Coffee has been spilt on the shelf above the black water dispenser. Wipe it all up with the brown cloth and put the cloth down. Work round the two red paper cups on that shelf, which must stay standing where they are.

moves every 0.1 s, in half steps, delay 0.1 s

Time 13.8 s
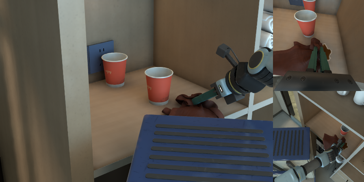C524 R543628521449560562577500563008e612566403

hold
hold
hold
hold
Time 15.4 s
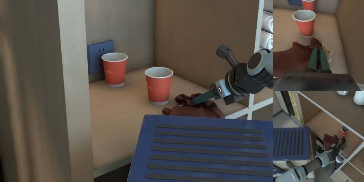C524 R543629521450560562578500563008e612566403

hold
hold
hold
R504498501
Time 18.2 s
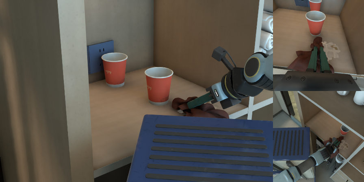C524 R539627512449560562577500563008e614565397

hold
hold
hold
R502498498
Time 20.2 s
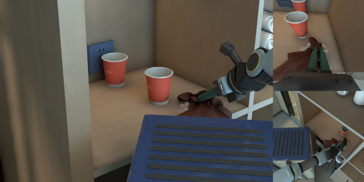C524 R548627525461560569587500549008e602565398

R500502540500508500500e440506518
R498508523
R501514508
R500512500
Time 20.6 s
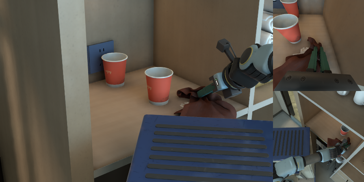C524 R548628530463560571589500546008e594566401

hold
R500504498
hold
hold
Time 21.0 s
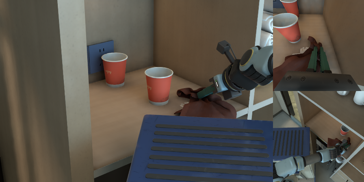C524 R548628530463560571589500546008e594566401

hold
R500496498
R497488496
R489488482500494500500
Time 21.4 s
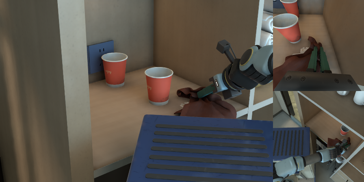C524 R548627530463560571589500546008e594566401

R480494465500488500500
R480498451500484500500
R480498440500482500500
R480498436500482500500
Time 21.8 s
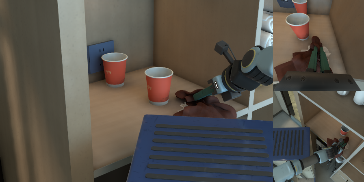C524 R544627520455560566583500556008e605565398

R474494437500482500500
R468478442500482500500
R465460445500482500500
R459446448500482500500
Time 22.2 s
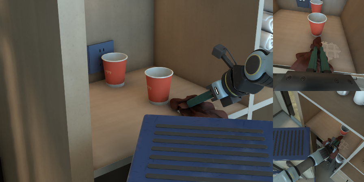C524 R537622508447560560575500566008e617565394

R451438449500482500500
R437440449500484500500
R425444447500486502500
R416448447500488502500
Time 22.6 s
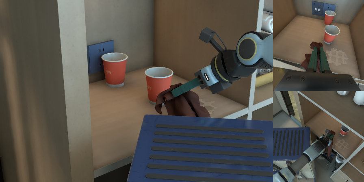C524 R523610497440560554567500574008e618565393

R421452450500488502500e488500512
R437464461500488502500
R457474472502492502500
R479486485
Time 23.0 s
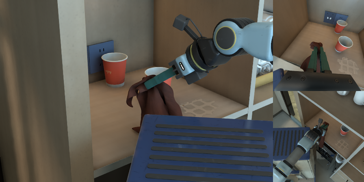C524 R509602488436559550562500579008e615565394

R495494495500498500500
hold
hold
hold
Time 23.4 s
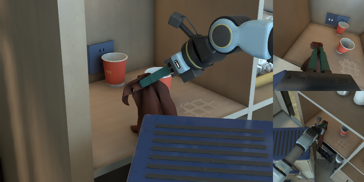C524 R508601488436559549561500579008e614565394

R502500498500498500500
hold
hold
hold
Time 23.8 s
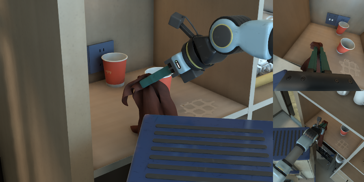C524 R509601488436559549561500579008e615565394

hold
hold
hold
hold
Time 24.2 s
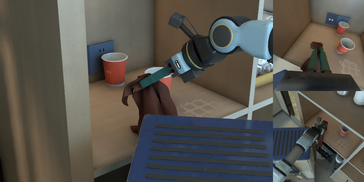C524 R509601488436559549561500579008e615565394

hold
R513506508500500500500
R531514519500502500500
R552526532500506500500
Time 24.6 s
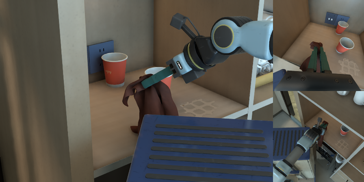C524 R512603490436559550562500579008e616565394

R569536542500508500500
R579540550500510498500
R582542554500510498500
R576538555500510500500
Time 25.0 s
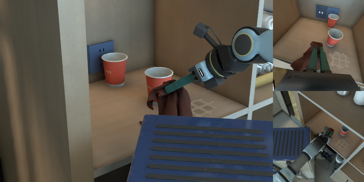C524 R528612501441560554567500574008e621566395

R568534556500512502500
R554532556503512504500
R543534556504510501500
R526536550502508502500
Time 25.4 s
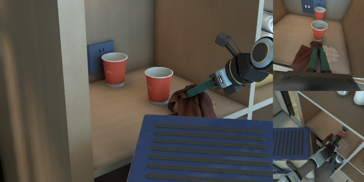C524 R540619513444558559573500569008e621566399

R509538543500508500500e461496522
R501536530e460496519
R501534516502504500500
R504526510
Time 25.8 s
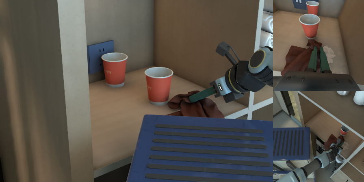C524 R541628520446557562575500566008e616566404

R503510504500502500500
hold
hold
hold
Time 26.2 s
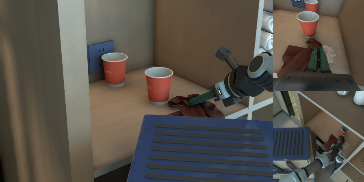C524 R541628520446557562575500566008e616566405

hold
R502504500
hold
hold
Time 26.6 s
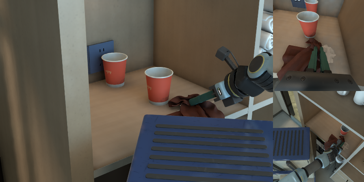C524 R541628520446557562575500566008e616566405

hold
hold
hold
hold
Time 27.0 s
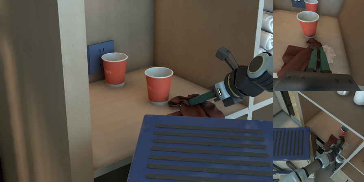C524 R541628520446557562576500566008e616566405

hold
hold
R502496500
R504492501
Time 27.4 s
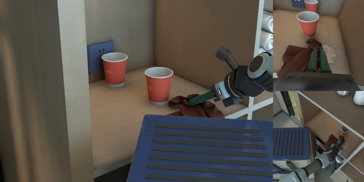C524 R541628520446557562576500566008e616566405

R506492511500502500500
R509496517500504500500
R512498502500502500500
R513498482500498500500
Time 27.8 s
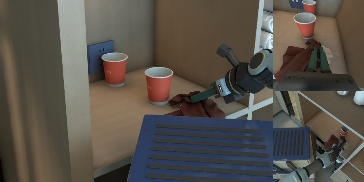C524 R543627522447557562576500565008e616566405

R509498466500494498500
R499496458498490498500
R496494460498488498500
R495496468500490498500
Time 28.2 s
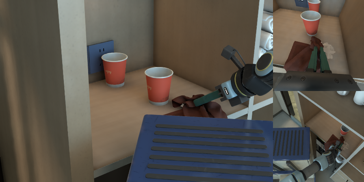C524 R543627514443558558572500570008e621566401

R497498480
R499498492498498500500
hold
hold
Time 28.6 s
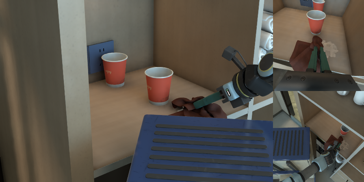C524 R543627512442559556570500571008e622566400

hold
hold
hold
hold
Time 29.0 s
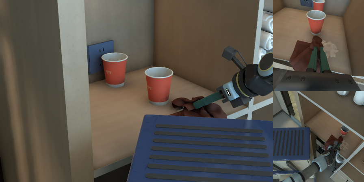C524 R543627512442559556570500571008e622566400

hold
hold
hold
hold
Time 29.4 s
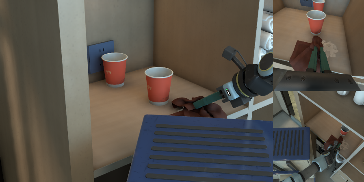C524 R543627512442559556570500571008e622566400

hold
hold
hold
hold
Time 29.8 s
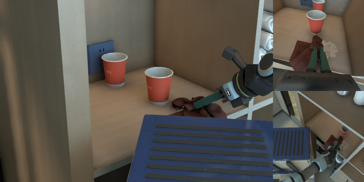C524 R543627512442559556570500571008e622566400

R488486486502494500500
R474474474502488502500
R459462462500482502500
R444454454500474502500
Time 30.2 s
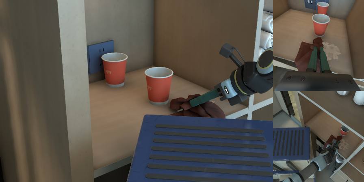C524 R537622507437558552564500577008e624567399

R428454455503468504500
R417460463503466506500
R421470476503472504500
R429480487503478504500e464500530
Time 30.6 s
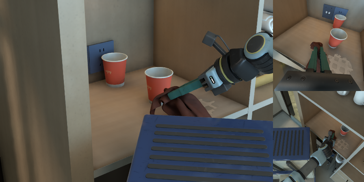C524 R521614500426556538546500589008e623567405

R432486495501482504500e463502532
R436490502e468504538
R435496508e475506547
R432498515e481512558
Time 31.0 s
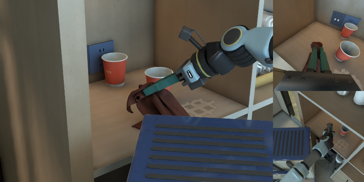C524 R506612500423555532539500592008e615568413

R428502520e476516563
R424504518e465518558
R420504519500502502500e454518552
R420510521e449520551
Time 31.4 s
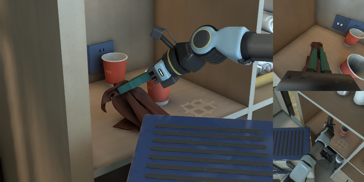C524 R490613505423554533540501592008e607572426

R427518524e449522549
R435530525502500500500e453526550
R445540525e461526547
R457542523e468524540
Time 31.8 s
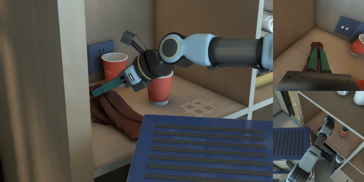C524 R475619511423554534540500592008e596577437

R469536519e474520530
R480524511e483514521
R492510503e495506509
Re500502502
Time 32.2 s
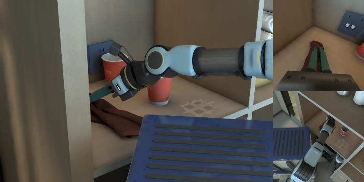C524 R470625515423554534540500592008e592580441

hold
hold
hold
hold
